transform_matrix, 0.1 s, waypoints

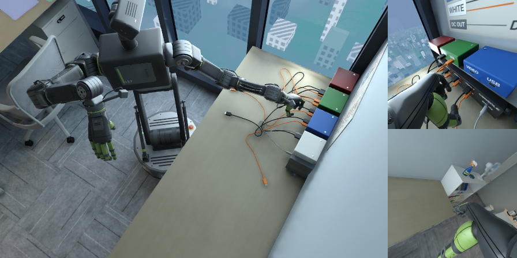R 501 -50 526, 0 0 -100, 100 0 0, 96, tips 15 -12 123, 21 106 124, 4 106 125, -13 107 122, -28 104 102. L 261 749 114, 36 22 -91, 53 -85 1, 20, tips 16 -23 107, 17 -71 108, 7 -43 74, -10 -41 65, -21 -39 60. Base. Camera 989 278 1526, -45 -3 -89, 9 99 -8
right matrix: -0.001 1.000 -0.002 0.501 1.000 0.001 -0.001 -0.050 -0.001 -0.002 -1.000 0.526; gripper: 0.096; thumb: 0.015 -0.012 0.123; index: 0.021 0.106 0.124; middle: 0.004 0.106 0.125; ring: -0.013 0.107 0.122; little: -0.028 0.104 0.102
left matrix: 0.767 0.527 0.365 0.261 0.480 -0.850 0.218 0.749 0.425 0.008 -0.905 0.114; gripper: 0.020; thumb: 0.016 -0.023 0.107; index: 0.017 -0.071 0.108; middle: 0.007 -0.043 0.074; ring: -0.010 -0.041 0.065; little: -0.021 -0.039 0.060
base: 0.000 0.000 0.000

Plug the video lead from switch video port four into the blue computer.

right matrix: -0.001 1.000 -0.001 0.502 1.000 0.001 0.000 -0.050 0.000 -0.001 -1.000 0.525
left matrix: 0.965 0.058 0.254 0.250 0.057 -0.998 0.011 0.712 0.254 0.004 -0.967 0.122; thumb: 0.017 -0.022 0.107; middle: 0.007 -0.044 0.074; ring: -0.010 -0.040 0.066
